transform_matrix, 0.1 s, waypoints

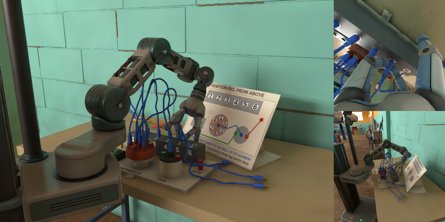R 479 155 92, -53 -23 -81, 34 -94 4, 8, tips 0 -14 157, 98 0 155, 0 14 156, -97 0 156. Base. Camera -78 -905 529, 41 87 -27, 90 -43 -2
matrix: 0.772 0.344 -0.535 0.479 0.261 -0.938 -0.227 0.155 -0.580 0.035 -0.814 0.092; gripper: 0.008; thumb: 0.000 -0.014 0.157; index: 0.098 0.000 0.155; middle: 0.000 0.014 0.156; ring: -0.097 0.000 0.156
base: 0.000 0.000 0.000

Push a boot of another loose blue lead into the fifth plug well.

matrix: 0.772 0.346 -0.534 0.482 0.264 -0.938 -0.226 0.156 -0.579 0.033 -0.815 0.078; gripper: 0.000; thumb: 0.000 0.008 0.143; index: 0.098 0.000 0.156; middle: 0.000 -0.018 0.133
base: 0.000 0.000 0.001
